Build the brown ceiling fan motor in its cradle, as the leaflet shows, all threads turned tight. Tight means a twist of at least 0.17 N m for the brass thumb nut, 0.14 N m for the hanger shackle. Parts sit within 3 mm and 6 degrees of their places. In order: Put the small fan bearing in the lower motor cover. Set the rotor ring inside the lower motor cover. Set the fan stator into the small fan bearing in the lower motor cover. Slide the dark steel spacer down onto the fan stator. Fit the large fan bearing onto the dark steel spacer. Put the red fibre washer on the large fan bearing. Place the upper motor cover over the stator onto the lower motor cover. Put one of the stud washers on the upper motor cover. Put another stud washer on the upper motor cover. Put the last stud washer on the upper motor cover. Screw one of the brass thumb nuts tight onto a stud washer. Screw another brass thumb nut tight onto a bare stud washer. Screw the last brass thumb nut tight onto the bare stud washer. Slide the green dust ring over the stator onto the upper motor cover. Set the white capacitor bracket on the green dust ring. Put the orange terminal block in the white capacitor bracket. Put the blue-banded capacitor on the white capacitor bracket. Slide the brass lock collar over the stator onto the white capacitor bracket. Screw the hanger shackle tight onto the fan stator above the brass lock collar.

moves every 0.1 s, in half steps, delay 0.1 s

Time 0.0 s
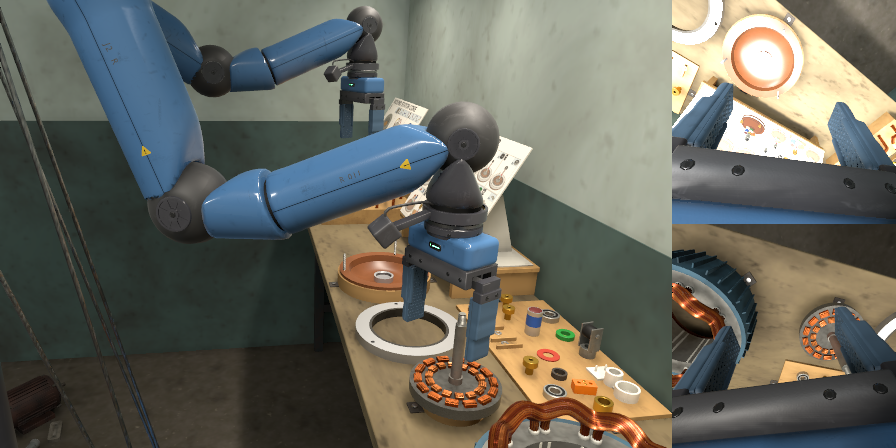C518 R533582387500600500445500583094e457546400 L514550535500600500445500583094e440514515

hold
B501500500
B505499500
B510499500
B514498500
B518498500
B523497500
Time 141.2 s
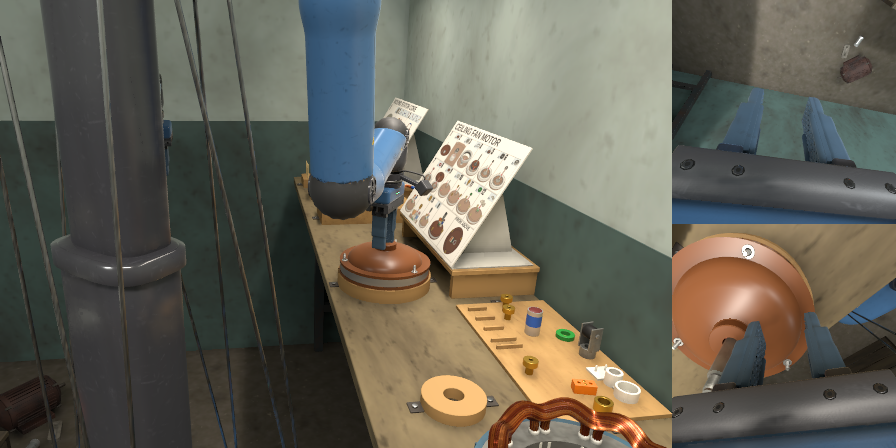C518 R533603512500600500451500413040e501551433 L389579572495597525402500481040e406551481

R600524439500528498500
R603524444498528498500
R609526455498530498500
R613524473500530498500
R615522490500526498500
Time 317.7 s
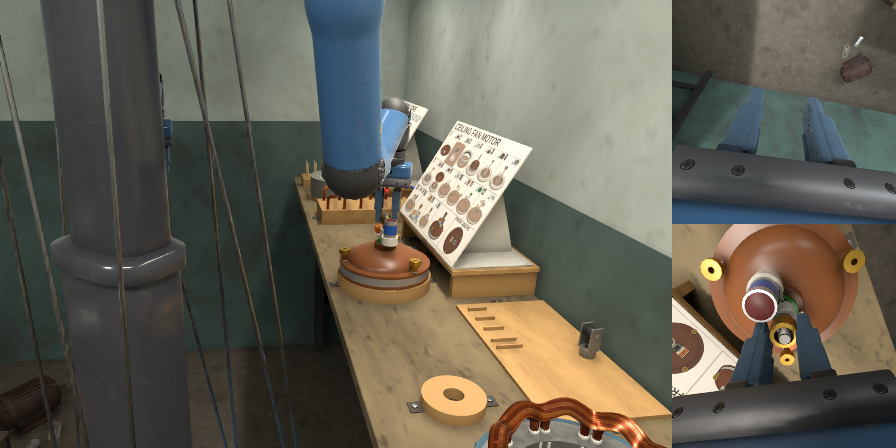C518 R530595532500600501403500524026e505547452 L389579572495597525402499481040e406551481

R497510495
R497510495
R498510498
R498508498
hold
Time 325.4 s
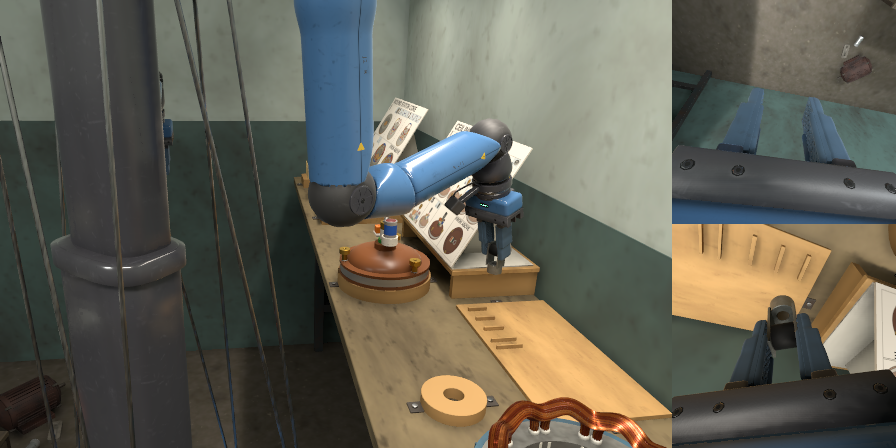C518 R577594489521596516436501577026e501551428 L389578572495597525402499481040e406551481

R413458576502472500500
R411458576502472500500
R411458574502474500500
R411460574502474502500
R413460576500472502500
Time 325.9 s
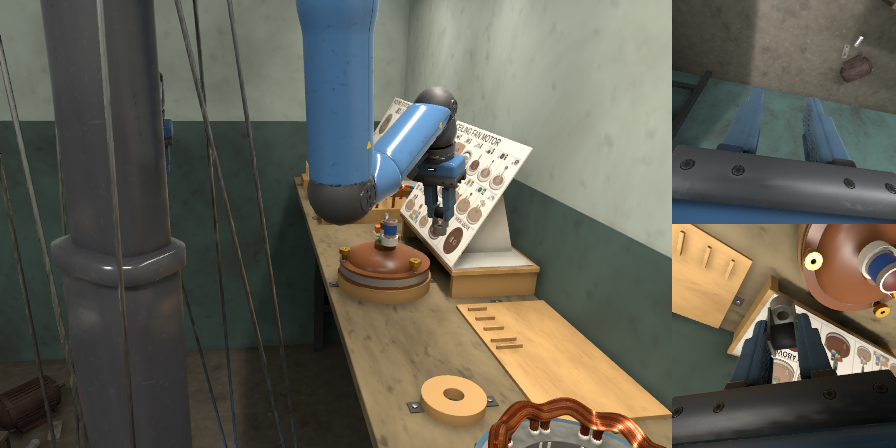C518 R553582511516596521419501559026e500551430 L389578572495597525402499481040e406551481

R415458575500474500500
R423462566502478500500
R434470555502480502500
R452482538500484502500
R470494524500490500500
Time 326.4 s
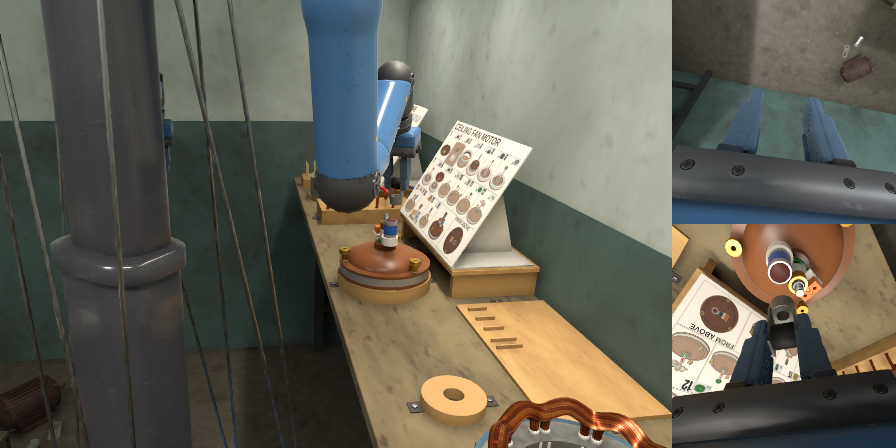C518 R533573529510597524408500540026e503550441 L389579572495597525402499481040e406551481

R483512512
R493528505
R496532499
R497526495
R499514496
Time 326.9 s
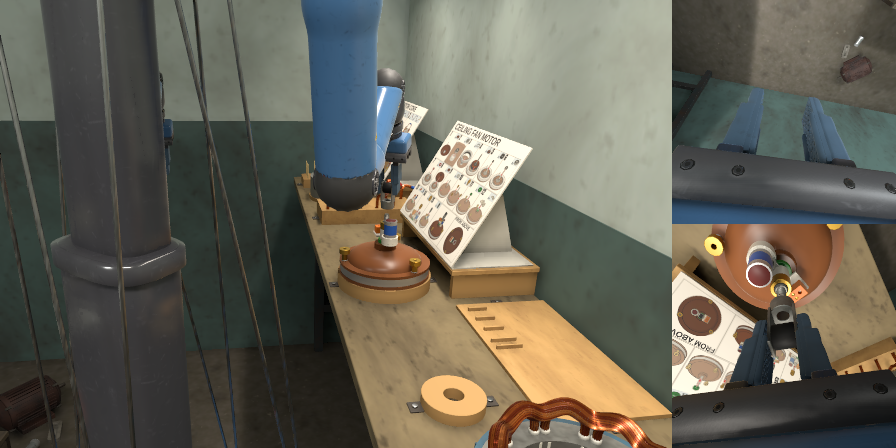C518 R530578532510597524407500537026e502550443 L389578572495597525402499481040e406551481

hold
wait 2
R497502497
hold
R498506498
R498508498
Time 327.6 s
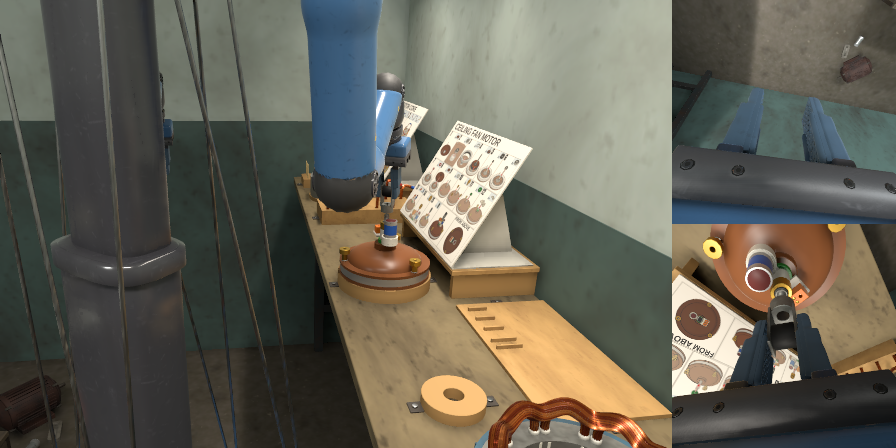C518 R530579532510597524407500537026e502550442 L389578572495597525402499481040e406551481

R498508498
R498510498
R497510497
R497508495
R499508496
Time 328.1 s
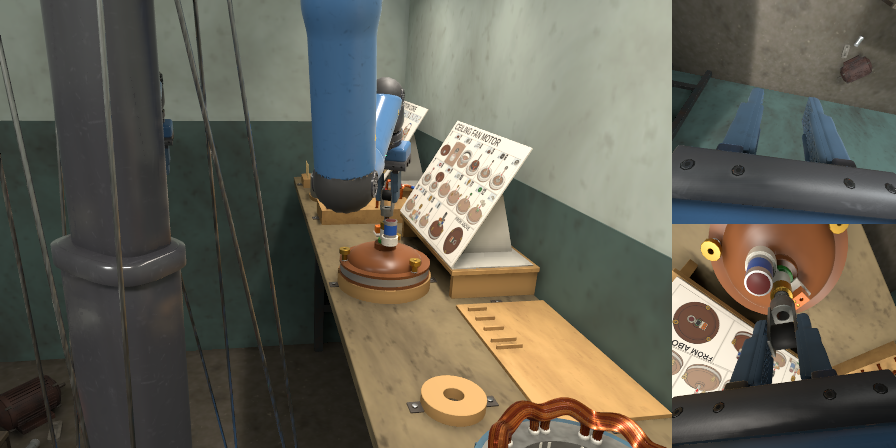C518 R530581532510597524407500537026e502550441 L389578572495597525402499481040e406551481

R498510498
R498508498
hold
hold
R498500498
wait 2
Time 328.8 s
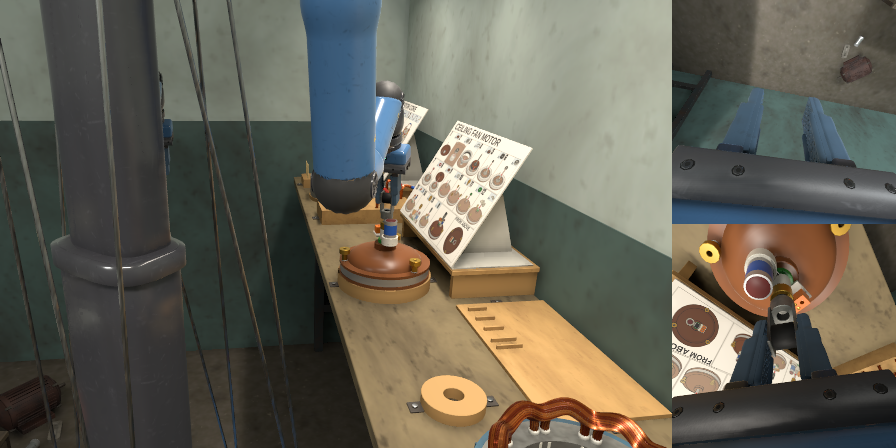C518 R530583532510597524407500537026e502550441 L389578572495597525402499481040e406551481

hold
R498500498500500500520
hold
hold
hold
hold
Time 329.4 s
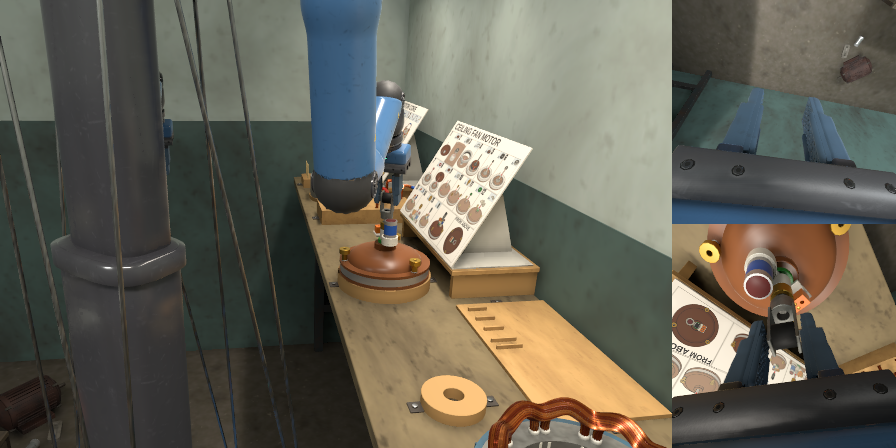C518 R530583532510597524407500537040e502550441 L389578572495597525402499481040e406551481

hold
R497502497498486500500
R495504497489454502500
R497504497481428504500
R498500500477420501500
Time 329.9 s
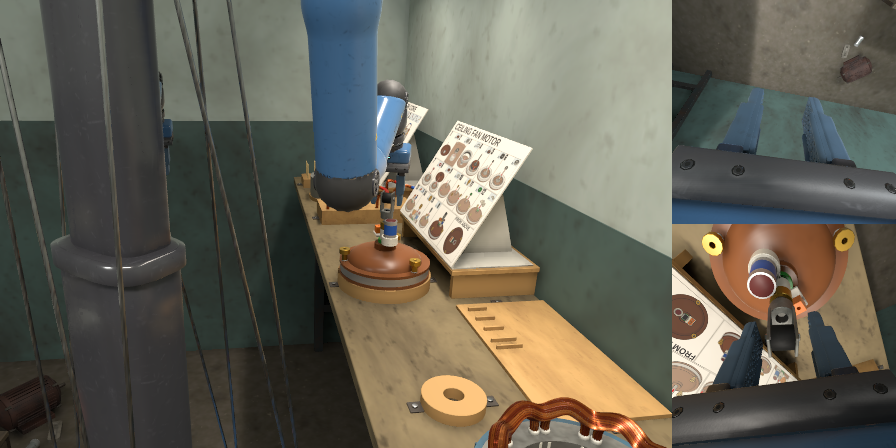C518 R530583532503598520401501514046e503550443 L389578572495597525402500481040e406551481

R498500500476418497500
R500498498479418493500
R501498496483418492500
R499498496491420496500
R498500498497420497500
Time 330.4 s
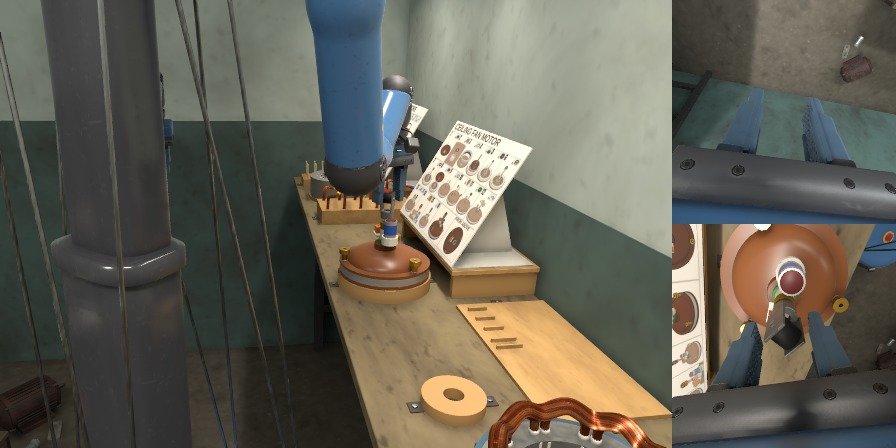C518 R530582532500600501420500439046e506546454 L389579572495597525402499481040e406551481

R498500498500418500500
R498502498502430500460
R498502498502464500460
R498502498500490500460
R498500498
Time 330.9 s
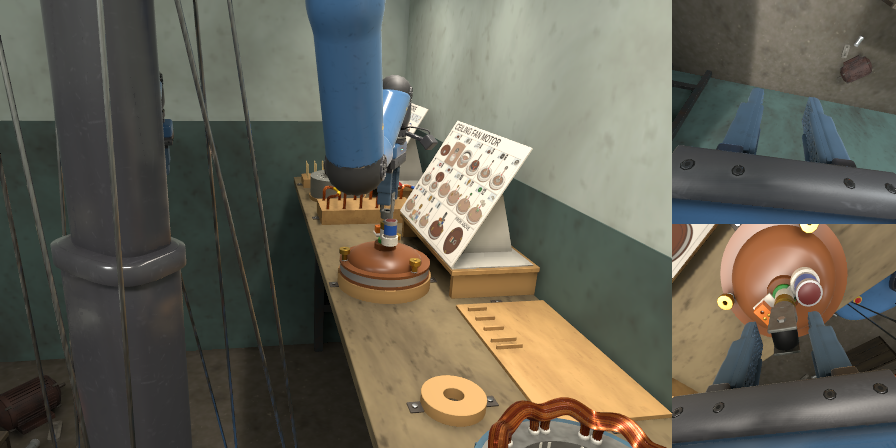C518 R530583532499600500464500407046e506546455 L389578572495597525402499481040e406551481

hold
R498500498500502500469
hold
hold
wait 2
R498502498500548498500
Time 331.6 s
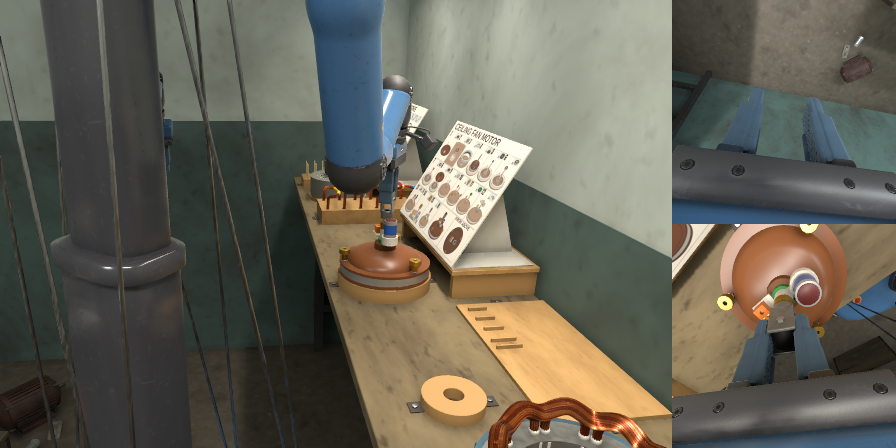C518 R530582532499600500464500407023e506546455 L389578572495597525402499481040e406551481

R498502498500596498500
R498502498500612500500
R498502498500614500500
R498502498500614500500
R498502498500614500500
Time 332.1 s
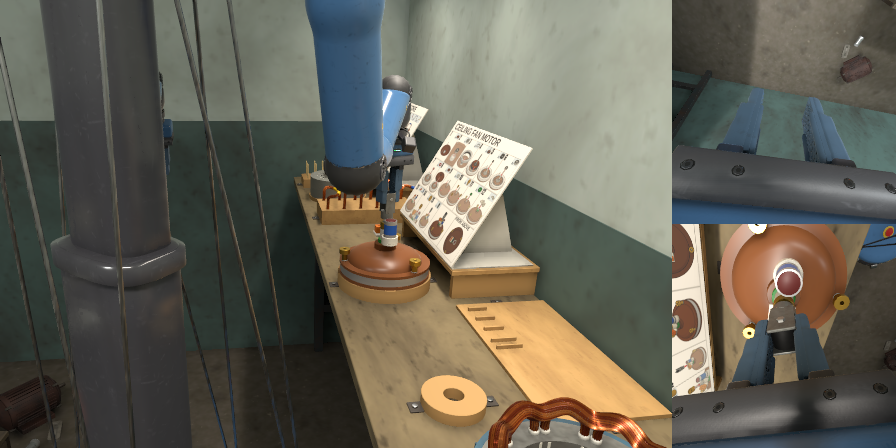C518 R530583532500600500408500461023e506546455 L389578572495597525402499481040e406551481

R498504498500614500500
R498504498500614500500
R498504498500614500500
R498504498500614500500
R498504498500614500500
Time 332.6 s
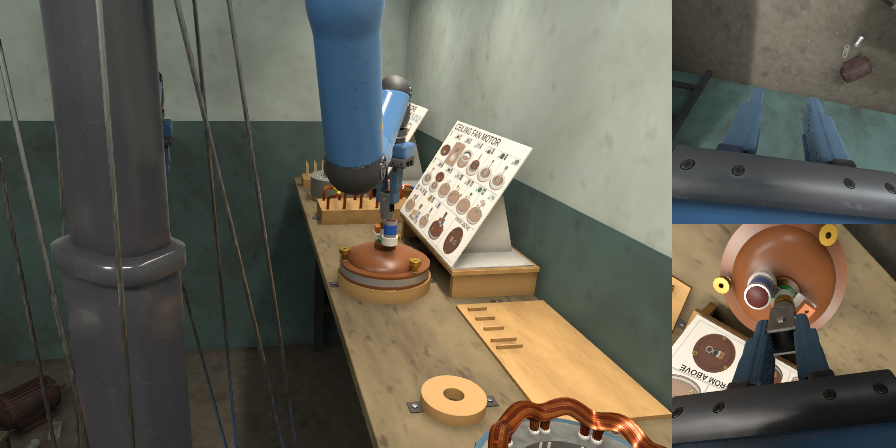C518 R530583532500600500431500572023e506546455 L389578572495597525402500481040e406551481

R497504497500614500500
R497504497500614500500
R498506498502614500500
R498506498502614500500
R498506498502614500500
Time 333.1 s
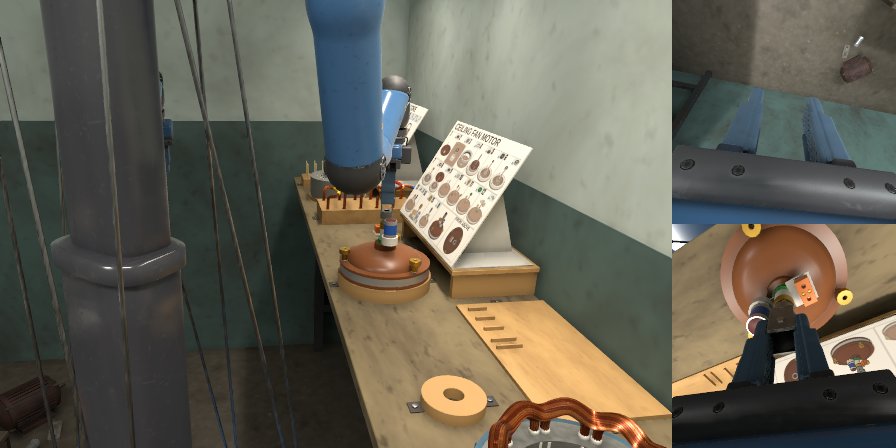C518 R530583532501600500522500597023e506546455 L389578572495597525402499481040e406551481

R498506498500614500500
R498506500500614500500
R498506498502614500500
R498506498502606500500
R498506498502564500500
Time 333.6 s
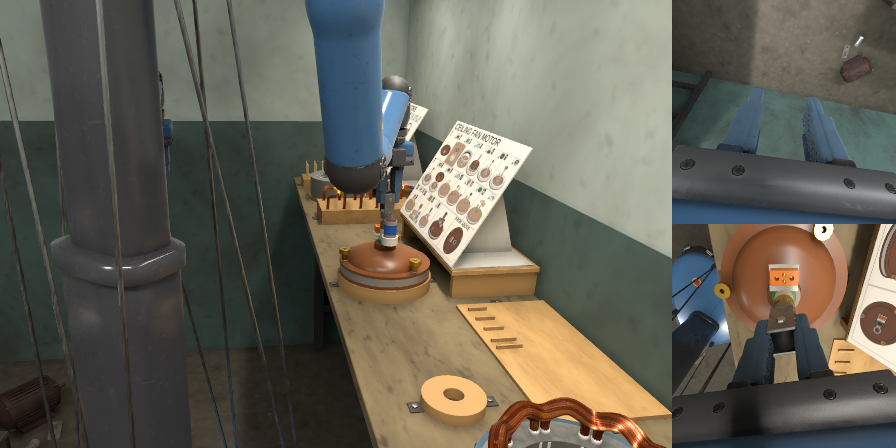C518 R530583532500600499597500525023e506546455 L389578572495597525402500481040e406551481

R498506500500522500519
hold
hold
hold
hold
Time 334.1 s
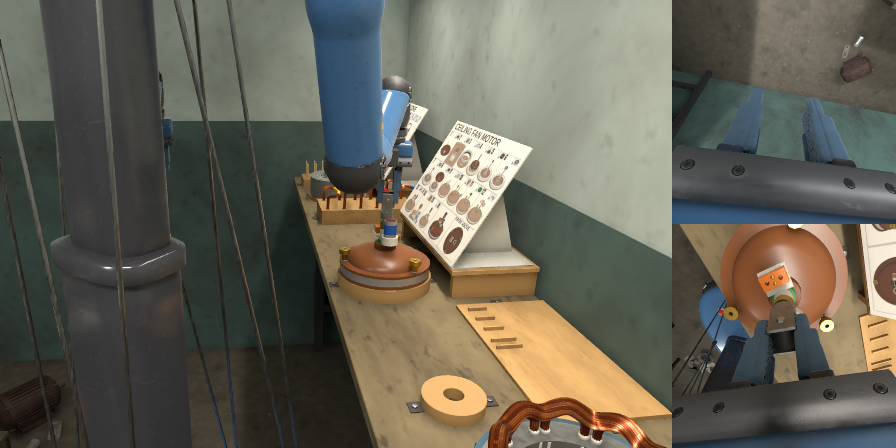C518 R530583532500600499600500495030e506546455 L389578572495597525402500481040e406551481

hold
R499500496502492500500
R499500496502452500500
R499500496500410500500
R498502498500392500500
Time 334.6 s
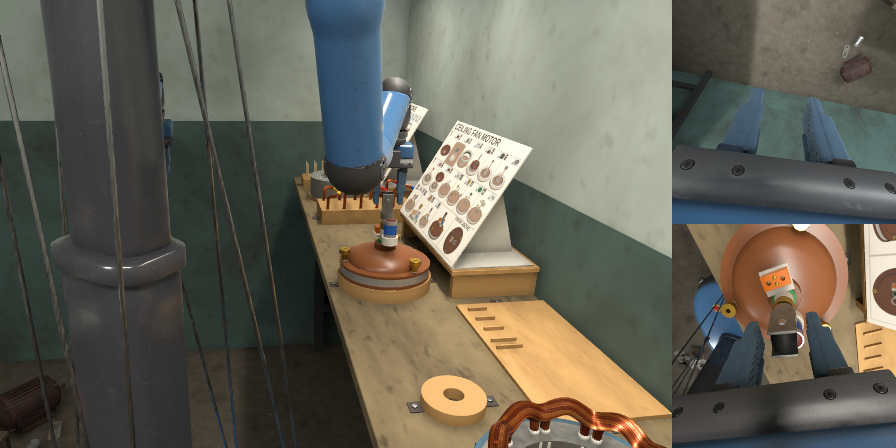C518 R530583532500600500599500512042e506546455 L389578572495597525402499481040e406551481

R498502498500390500500
R497500497500388500500
R497500497500388500500
R498500498500390500500
R498500498500390500500
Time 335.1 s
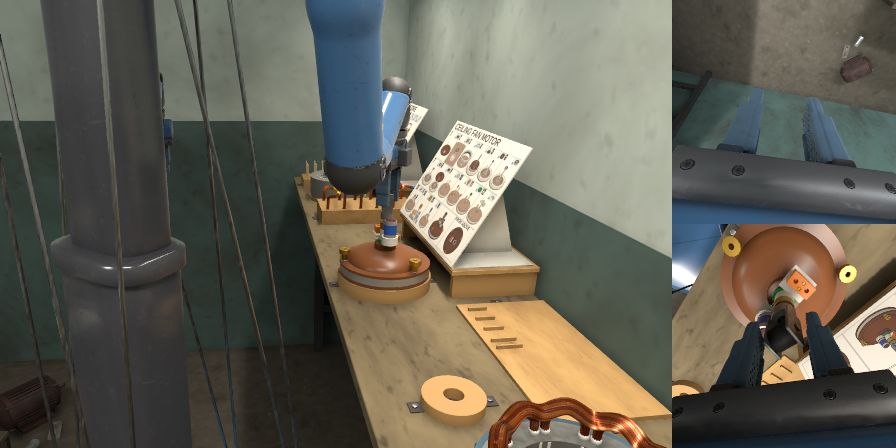C518 R530583532500600500538500592042e506546455 L389578572495597525402499481040e406551481

R498500498500388500500
R498500498500388500500
R498500498500390500500
R499500496500390500500
R499500496500388500500
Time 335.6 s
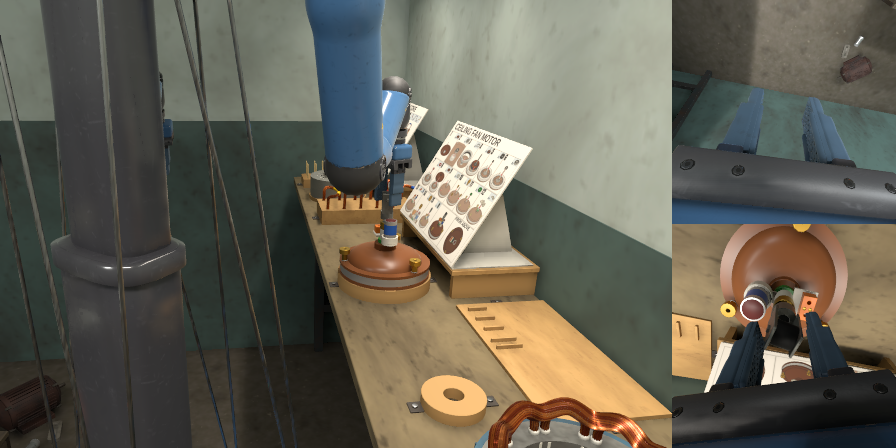C518 R530583532500600500438500578042e506546455 L389578572495597525402499481040e406551481

R498500498500388500500
R498500498500388500500
R498500498500390500500
R498500498500390500500
R498500498500388500500
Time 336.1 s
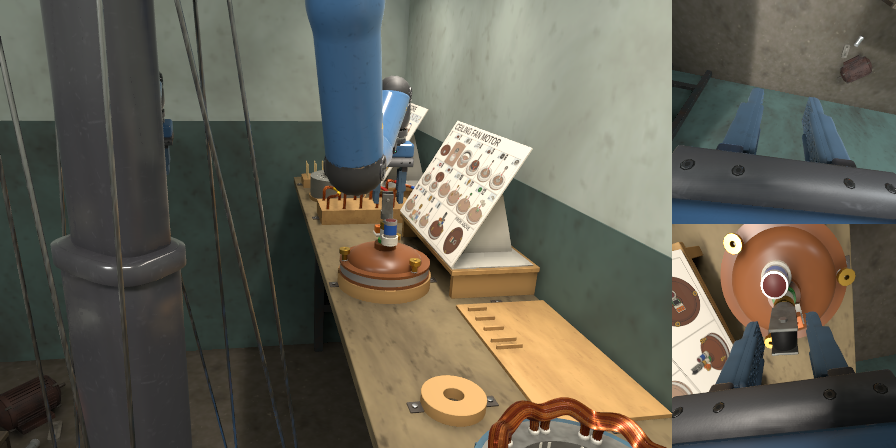C518 R530583532500600500401500483042e506546455 L389578572495597525402499481040e406551481

R498500498500388500500
R498500498500390500500
R497500497500390500500
R497502497500396500460
R498502498500436500460
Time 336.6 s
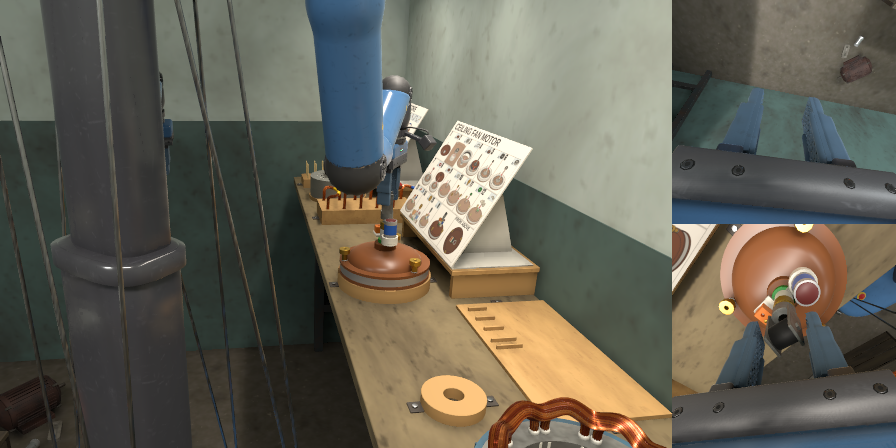C518 R530583532500600500468500405042e506546455 L389578572495597525402499481040e406551481

R498500498500478500460
R498500498502496500463
hold
hold
hold
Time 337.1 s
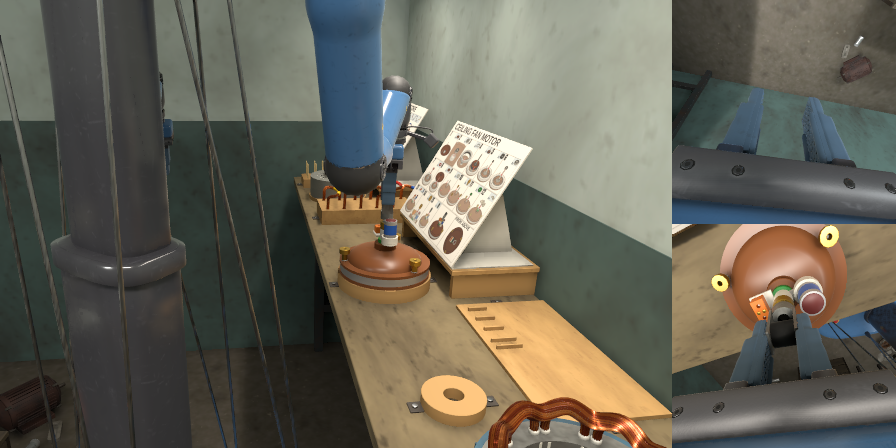C518 R530583532500600500497500400026e506546455 L389578572495597525402499481040e406551481

hold
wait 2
R498500498500548500500
R498500498500596500500
R498500498500610500500
R498500498500612500500
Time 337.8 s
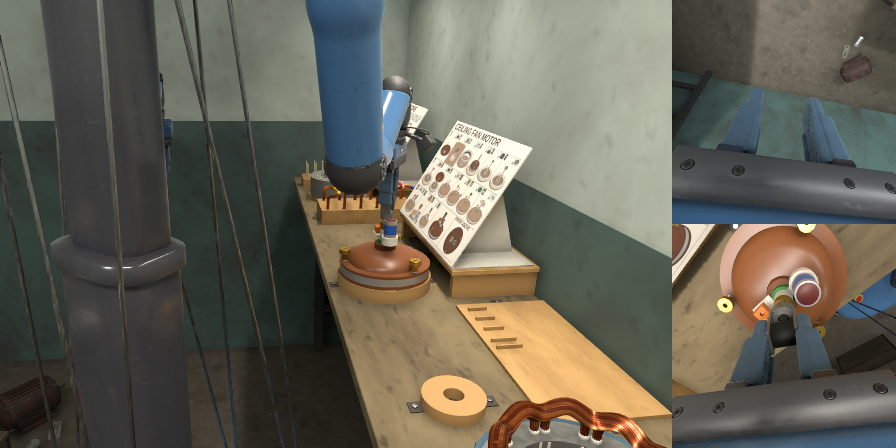C518 R530583532500600500443500418026e506546455 L389578572495597525402499481040e406551481

R498500498500612498500
R498500498500610498500
R498500498500610500500
R499500496500612500500
R499500496500612500500
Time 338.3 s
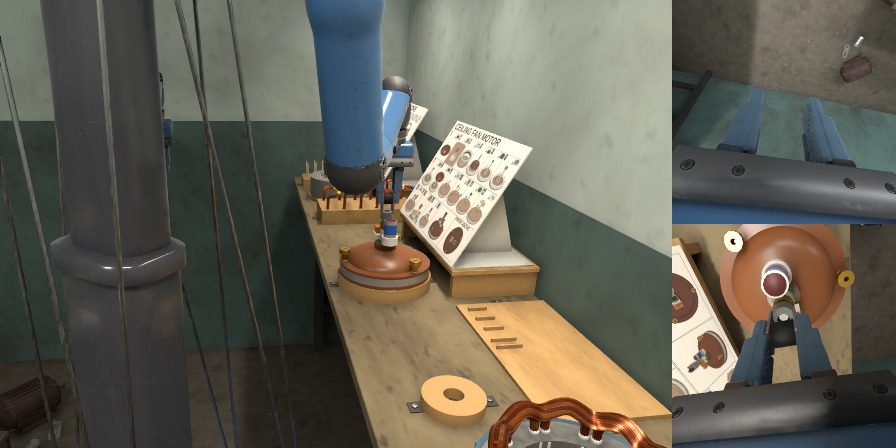C518 R530583532500600500400500501026e506546455 L389578572495597525402499481040e406551481

R498500498500612500500
R498500498500610500500
R497500497500610500500
R497500497500612500500
R498500498500612500500
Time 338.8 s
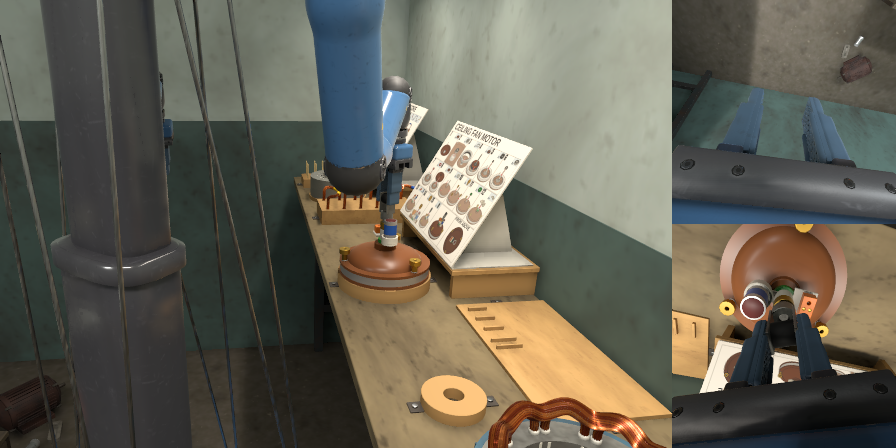C518 R530583532500600500453500588026e506546455 L389578572495597525402499481040e406551481

R499500496500610500500
R499500496500610500500
R497500497500612500500
R497500497500612500500
R498500498500610500500
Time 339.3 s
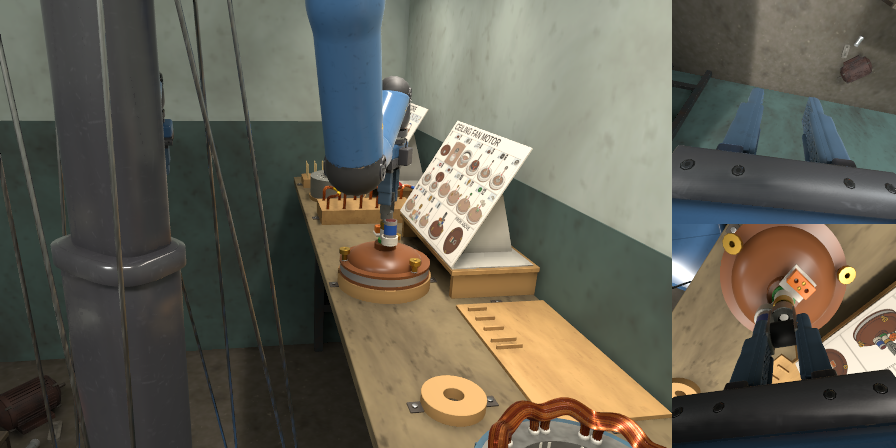C518 R530583532501600500555500584026e506546455 L389578572495597525402499481040e406551481

R498500498500610500500
R498500498500612500500
R497500497500604500500
R498500498500564500500
R498500498500522500517
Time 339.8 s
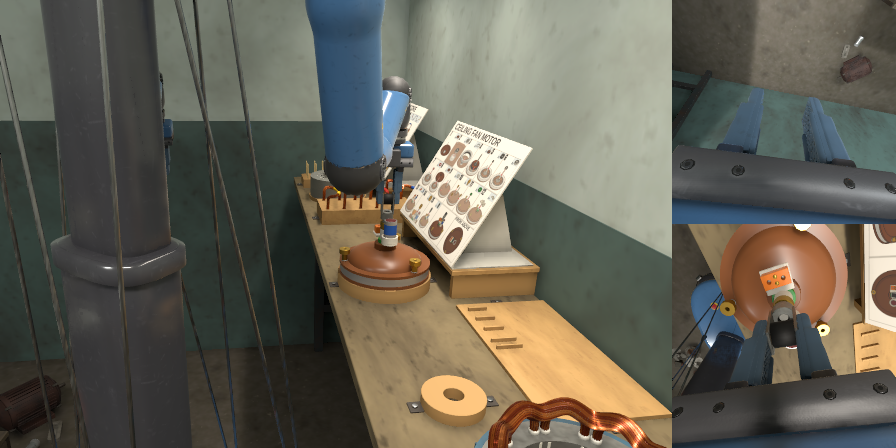C518 R530583532500600499600500500026e506546455 L389578572495597525402499481040e406551481

hold
hold
hold
hold
hold
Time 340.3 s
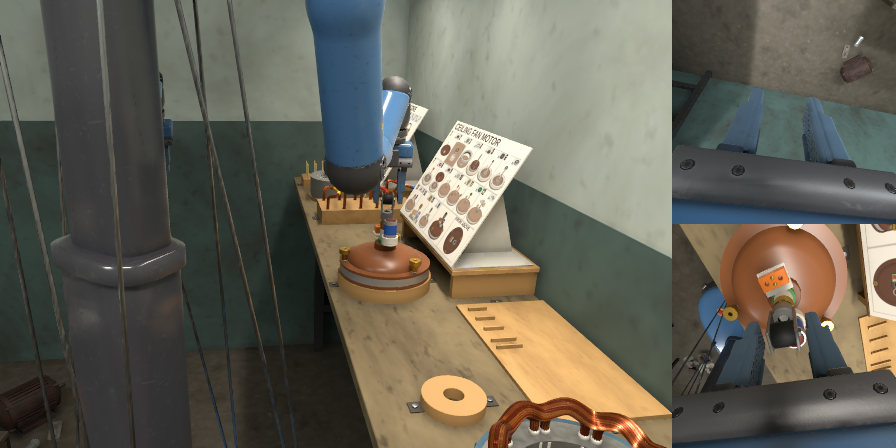C518 R530583532500600499600500496043e506546455 L389578572495597525402499481040e406551481

R498502498500492500500
R498502498500452500500
R497500495500410500500
R497500495500392500500
R498502498500390500500
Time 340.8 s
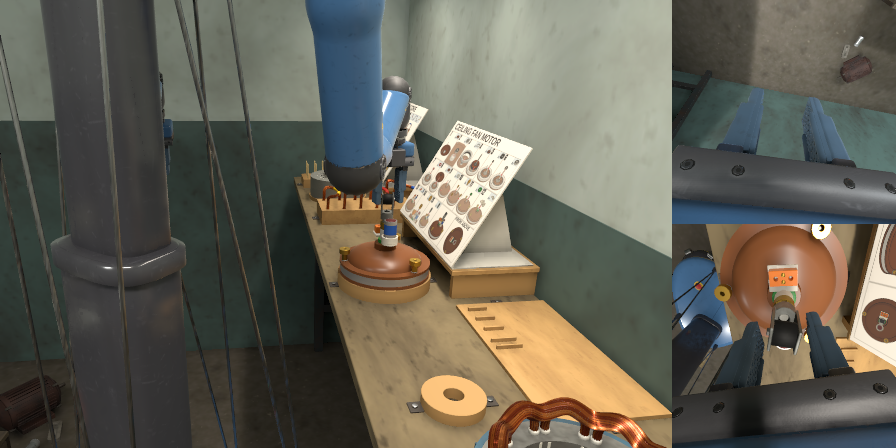C518 R530583532500600499591500541043e506546455 L389578572495597525402499481040e406551481

R498502498500390500500
R498500498500390500500
R498500498500390500500
R498502498500388500500
R498502498500388502500
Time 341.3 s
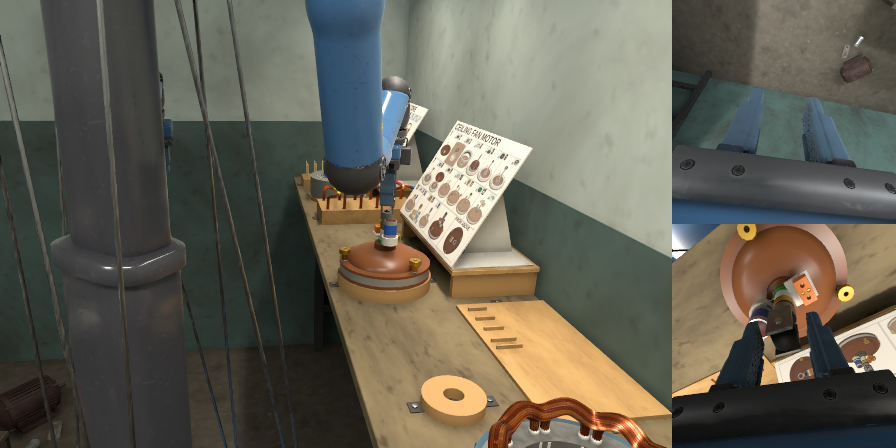C518 R530583532501600500508500600043e506546455 L389578572495597525402499481040e406551481

R498500498500390502500
R498500498500390500500
R498500498500388500500
R498500498500388500500
R498500498500390500500
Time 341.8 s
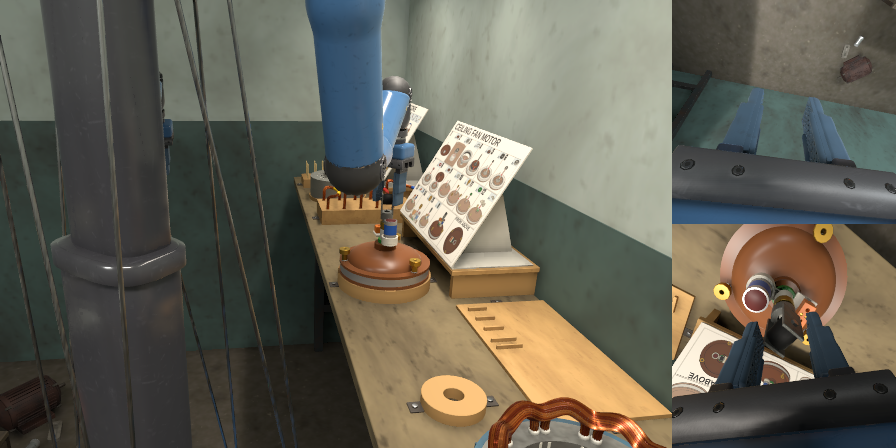C518 R530583532500600500416500554043e506546455 L389578572495597525402499481040e406551481

R499502496500390500500
R499502496502388500500
R497500497502388500500
R497500497500390500500
R498500498500390500500
